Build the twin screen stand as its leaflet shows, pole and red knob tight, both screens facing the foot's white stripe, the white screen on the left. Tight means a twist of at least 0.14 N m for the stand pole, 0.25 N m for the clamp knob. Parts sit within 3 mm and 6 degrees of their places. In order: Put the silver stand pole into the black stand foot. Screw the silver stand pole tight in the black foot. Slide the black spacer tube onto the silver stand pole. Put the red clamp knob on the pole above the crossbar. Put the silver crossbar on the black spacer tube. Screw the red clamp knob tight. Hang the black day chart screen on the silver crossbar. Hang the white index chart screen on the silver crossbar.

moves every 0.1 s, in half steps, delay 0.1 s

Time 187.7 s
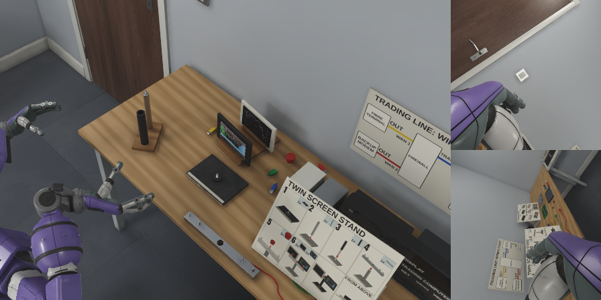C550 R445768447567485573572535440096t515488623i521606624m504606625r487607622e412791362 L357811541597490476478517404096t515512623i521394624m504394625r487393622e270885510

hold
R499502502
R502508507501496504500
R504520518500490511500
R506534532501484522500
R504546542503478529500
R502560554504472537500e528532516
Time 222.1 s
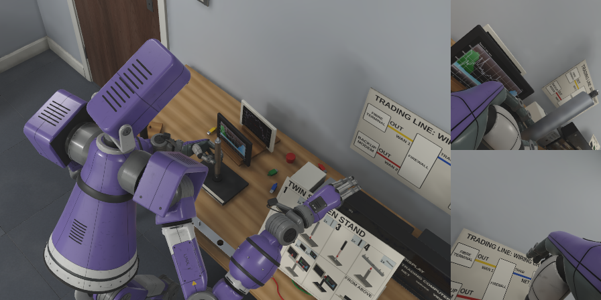C550 R586792458560557555558421518096t515488623i521606624m504606625r488607622e492815381 L500854536571502430430495429016t515470624i524440626m507439626r490456555e382846521

L501506498503500503500
L501506498
L501502498502500501500
hold
hold
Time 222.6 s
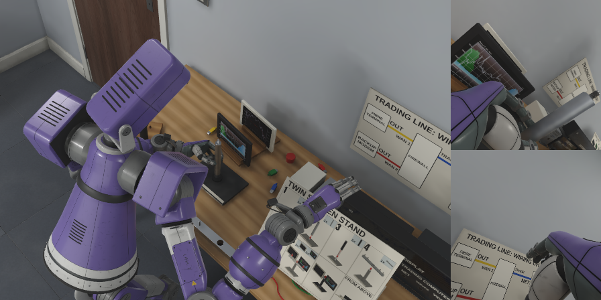C550 R586792458560557555558421518096t515488623i521606624m504606625r488607622e492815381 L500855536571504429430496429016t515471624i524440626m507439625r490456555e382846521

L502502501t503484495i499508497m499507497
Lt501494499i500503499m500502499
Lt500501500i500499500m500499500
Li500498500
L500500500t500501500i499498500m500498500
Lt500501500i500497500m500497500
Lt500505500i500493500m500493500r500501502
Lt500511500i500488500m500489500r500502505
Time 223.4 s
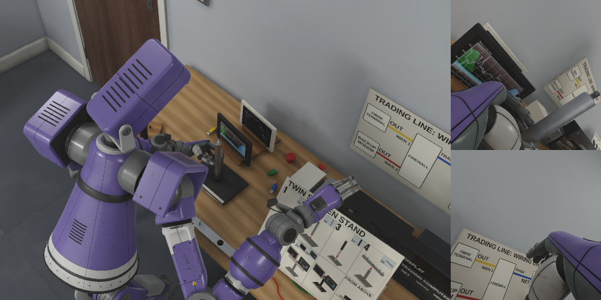C550 R586792458560557555558421518096t515488623i521606624m504606625r488607622e492815381 L500855536571504430430496429025t515475625i524435626m507435625r490457556e382846521

Lt500508500r500503506
Lt500503500r500502507
Lr500501505
Lr500500504
Lm499500500
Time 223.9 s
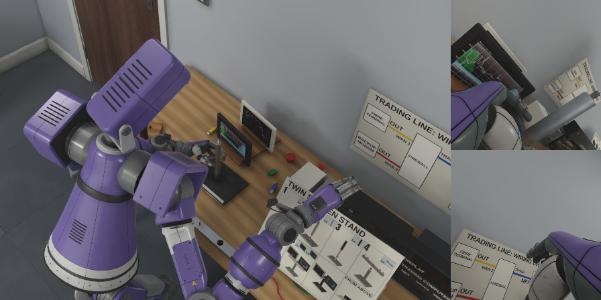C550 R586792458560557555558421518096t515488623i521606624m504606625r488607622e492815381 L500855536571504430430496429041t515481625i524425626m507426626r490460565e382846521

hold
hold
L500494500505500504500
L500486500508502509500
L501474498516502515500
L501466498519502521500
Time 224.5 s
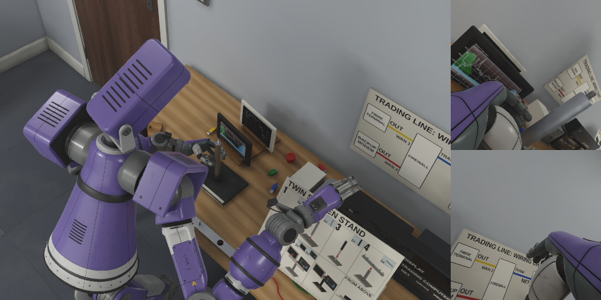C550 R586792458560557555558421518096t515488623i521606624m504606625r488607622e492815381 L500853536570512429429495429041t515481625i524425626m506426626r490460566e379843528

L501454496525502523500
L501452496527502524500
L501450496527500527500
L503452497527498527500
L504456498527500527500
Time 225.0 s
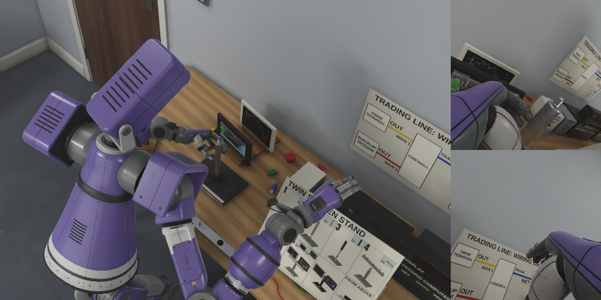C550 R586792458560557555558421518096t515488623i521606624m504606625r488607622e492815381 L500842535563543435430497429041t515481625i524425626m506426626r490460566e379836539

L504464498527500527500e533482532
L503470500527500527500e536478535
L503478497525502526500
L504482495525502526500
L504484495527502527500
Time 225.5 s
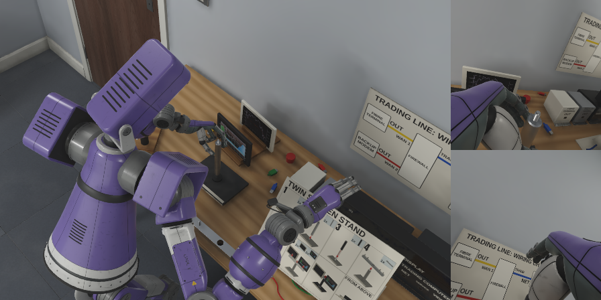C550 R586792458560557555558421518096t515488623i521606624m504606625r488607622e493815381 L500836535550570449430498429041t515481625i524425626m506426626r490460566e389831547

L504486495527502527500
L504486495527502527500
L504486495525500526500
L504486495527500527500t500496500i500504500m500503500
L504488495527502527500t500494500i500506500m500505500
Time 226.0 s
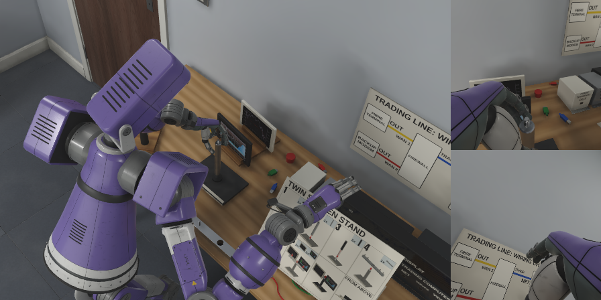C550 R586792458561557555558421518096t515488623i521606624m504606625r488607622e493815381 L500833534532589468430499428039t515481625i524426626m506426626r490460566e402824552

L505488497527502527500t500494500m500505500
L505492497525502526500t501493499i500504499m500504499e557458513
L504494495527500527500t500499500i500501500m500502500e556448517
L504498495525500526500e552440519
L504498495524502525500e549440516
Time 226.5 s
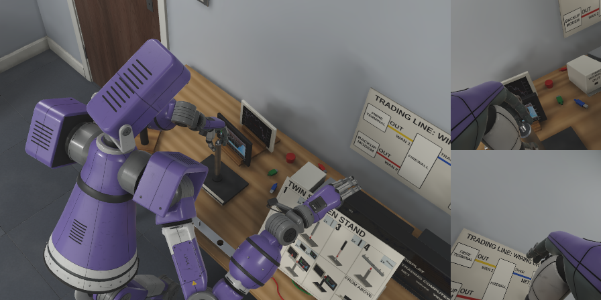C550 R586792458561557555558421518096t515488623i521606624m504606625r488607622e493815381 L500832534509599490430500429027t515474624i524432625m506432625r490460566e417812556

L504498498518502520500e535452511
L501498498511500512500
L500500500506500505500e510482503
hold
L500500500
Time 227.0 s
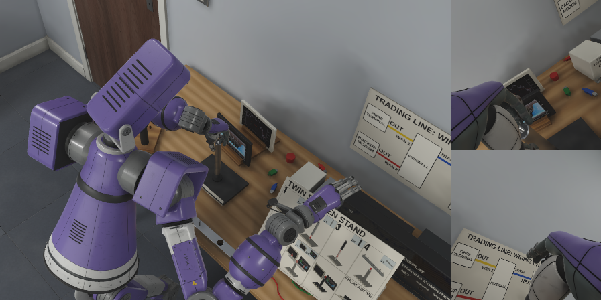C550 R586792458560557555558421518096t515488623i521606624m504606625r488607622e492815381 L500832534500600501429500429028t515475625i524431626m506432625r490460566e422804557

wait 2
Le501470514
Le500440526
Le502420530
Le502418523
L500500500e503416518
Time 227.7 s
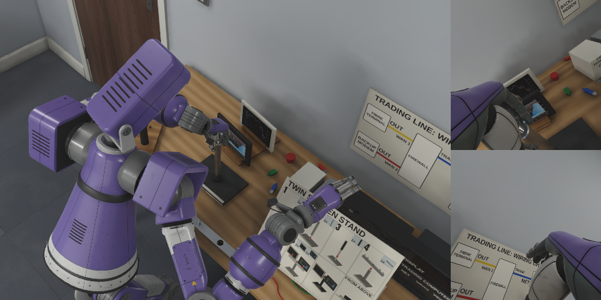C550 R586792458560557555558421518096t515488623i521606624m504606625r488607622e493815381 L500832534500600501429500429028t515475625i524431626m506432625r490460566e423790562

Le506414512
Le508416506
Le509418502
hold
L500500500e500478500
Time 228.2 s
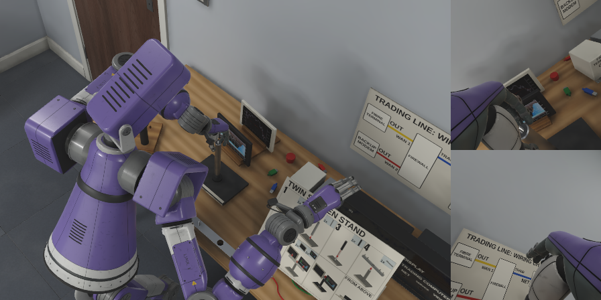C550 R586792458560557555558421518096t515488623i521606624m504606625r488607622e493815381 L501832534500600501429500429028t515475625i524431626m506432625r490460566e424771564

hold
hold
hold
Lt500499500i500501500
hold
L500500500500486500500
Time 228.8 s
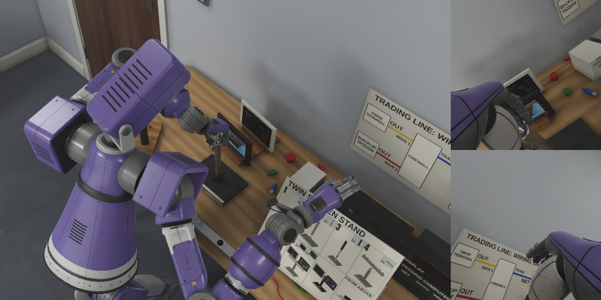C550 R586792458560557555558421518096t515488623i521606624m504606625r488607622e492815381 L501832534500600500429500429027t515474625i524432626m506432625r490460566e424770564

L500500500500444500500
L501500498500404500500t500495500i500505500m500504500e574516457
L503500497500388500500t500494500i500506500m500505500
L501500496500396500500m500505500
L498500499502436501500t500495499i500503499m500503499
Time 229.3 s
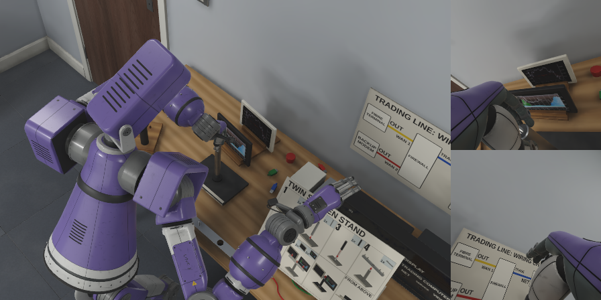C550 R586792458560557555559421518096t515488623i521606624m504606625r488607622e493815381 L501831534501600499494499400018t515469625i524437626m506436626r490460566e439776554

L497500500502490501500t501491497i499504498m500505498r500500498
L497500500502550501500r500500497e470478524
L499500502500594500500i499504499
L499498502500614500500t499491497i499506499m500505498r500500497e419468555
L499500502500618500500t499488497i499507499m500505498r500500497
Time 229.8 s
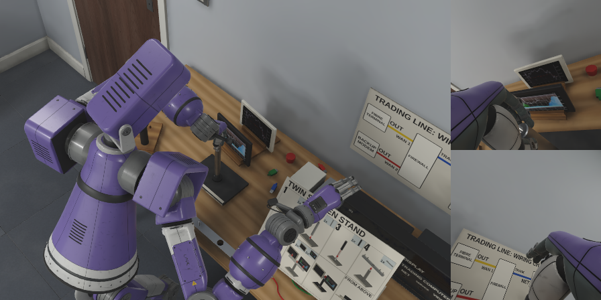C550 R586792458560557555558421518096t515488623i521606624m504606625r488607622e492815381 L500832534500600500451500413015t516468624i523438625m506438625r490459563e431772560

L499500502500618500500e407484548
L499498502498618499500t499489497i500505498r500500497
L499500502498612499500t499491498i500504499m500503499e426486527
L499500502498602499500t498494498i500503499m500502499r500499497e449472515
L499500502498592499500t498495498i499502499
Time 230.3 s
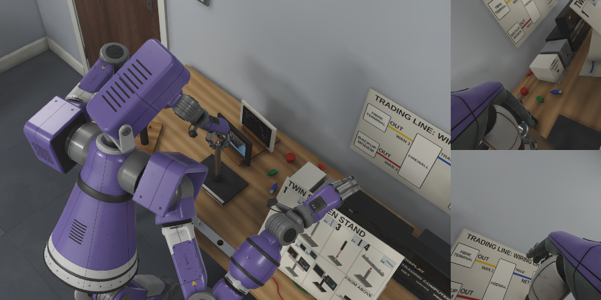C550 R586791458560557555558421518096t515488623i521606624m504606625r488607622e493815381 L500832534499600501400499491014t516468624i524439625m506437625r490459558e412767569

L500500503498584499500t498496499m500502500r500499499
L502500504498580499500r500499501
L502498504498578499500t499493498i500503499m500503499r500499501e508526499
L503500503498580499500t499492498r500499500
L504500501498582499500t499493498r500499499
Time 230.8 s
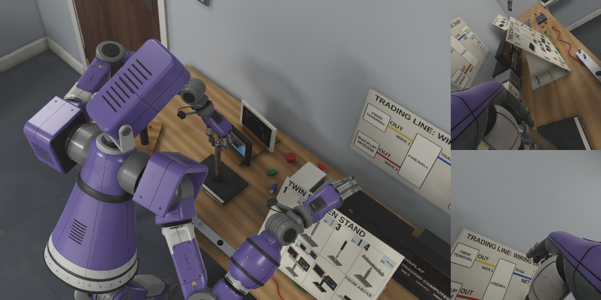C550 R586791458560557555558421518096t515488623i521606624m504606625r488607622e492815381 L500832534499600501419499559015t515468624i524438625m506437625r490457558e412771569

L503500500498592499500
L503500500500608500500e578534468
L503498500500618500500
L503498500500618500500
L504500498500620500500e613498424
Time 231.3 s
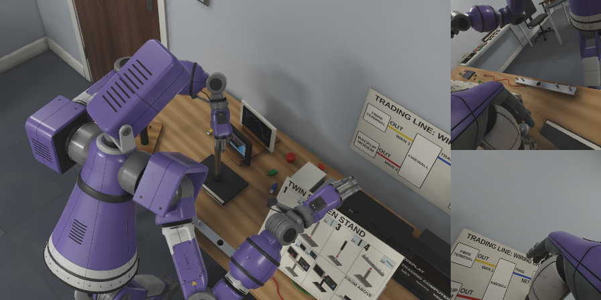C550 R586792458560557555558421518096t515488623i521606624m504606625r488607622e493815381 L500832535500600501498499600015t516468624i524438625m506437625r490457557e431779559

L504500498500616500500
L503498497499584502500
L503498497499538502500
hold
hold
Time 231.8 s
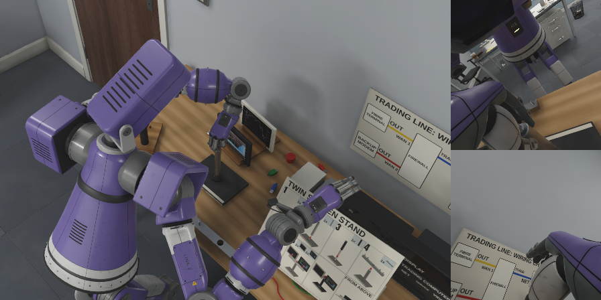C550 R586792458560557555558421518096t515488623i521606624m504606625r488607622e493815381 L501832535500600499552500586015t516468624i524438625m506437625r490457557e445778547

Lt498494498r500500499
Lt499498500i500501500m500501500
Lt500501500i500499500m500499500r500500501
Lt500501500i500499500r500500501
Lt500501500i500498500m500498500
Lt500502500i500498500m500497500
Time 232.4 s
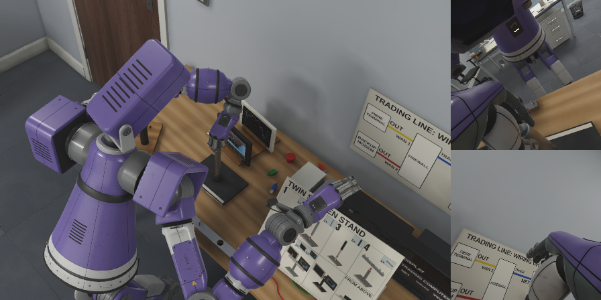C550 R586792458560557555558421518096t515488623i521606624m504606625r488607622e493815381 L501832534500600500552500585018t516470624i525437625m506436625r490457557e446778547

Lt500503500i500497500m500497500
hold
Lr500501503
Lt499501500i499499500m500499500r500501505
L500500500500498500500t499501500i499499500r500501505
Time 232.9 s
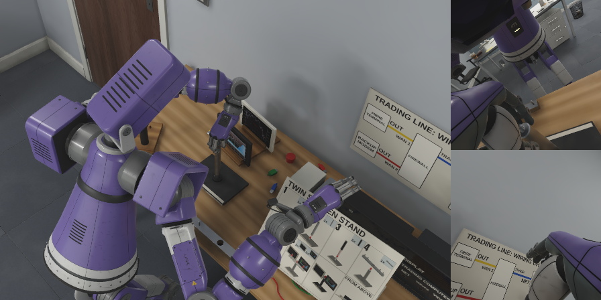C550 R586792458560557555558421518096t515488623i521606624m504606625r488607622e493815381 L501832534500600500552500585024t516473624i525434625m506433625r490458559e446778547

L499500502500464500500r500501505e469498529
L499502502502420501500r500502504
L497500503500390500500
L497500500498382499500e390502575
L497498500498378499500
